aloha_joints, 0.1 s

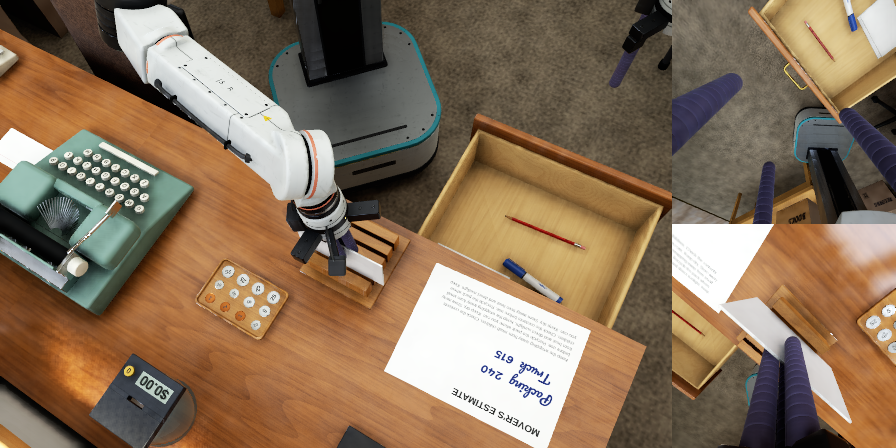R joints 111 27 69 64 85 94 -41, 775 -165 305, 13 12 -98, 71 -71 0, 9. L joints 154 12 -6 83 15 -82 32, 637 380 392, 0 0 -100, 28 -96 0, 116. Torso joints 560. Camera 1134 -178 1184, -42 1 -91, 24 97 -10
[2.685, 0.217, -0.104, 1.448, 0.254, -1.433, 0.555, 1.00, 1.934, 0.471, 1.203, 1.109, 1.491, 1.636, -0.708, 0.08, 0.560]

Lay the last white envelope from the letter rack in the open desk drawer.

[2.684, 0.217, -0.104, 1.447, 0.254, -1.433, 0.555, 1.00, 1.959, 0.458, 1.200, 1.084, 1.496, 1.674, -0.736, 0.00, 0.560]
